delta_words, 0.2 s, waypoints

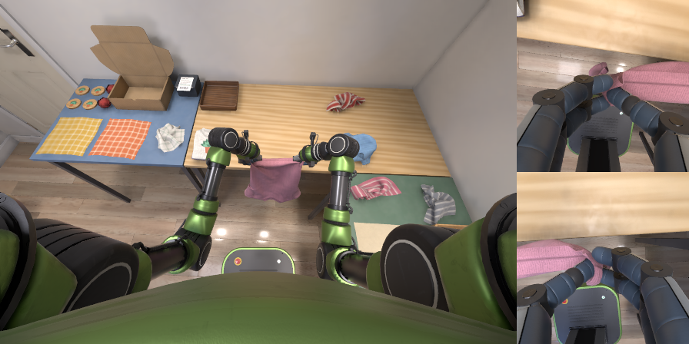R 195 719 419, 0 95 32, 100 1 -2, 0, tips 0 -12 143, 12 -1 144, -12 -1 144. L -40 719 419, 0 98 21, 100 0 0, 0, tips 0 12 143, 12 1 145, -12 1 145. Base. Head 0 63. Camera 863, 0 89 45, 100 0 0

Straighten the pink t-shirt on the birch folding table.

R down 28 away 25 tipnear 6 ccw 1t500524486i500482490m500482489 L left 1 down 29 away 25 tipnear 5t500475486i500518489m500518489 B500500500
